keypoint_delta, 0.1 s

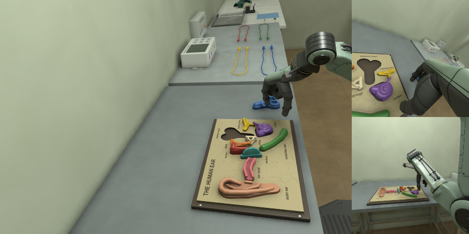R 279 491 831, -2 100 2, -40 -3 92, 43, tips 19 14 149, 19 99 150, 8 52 89, -13 48 80. Camera 583, -7 50 86, 99 14 0

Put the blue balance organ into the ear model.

R509500542502501487501499518t500489500i500510500m500500500r500500500
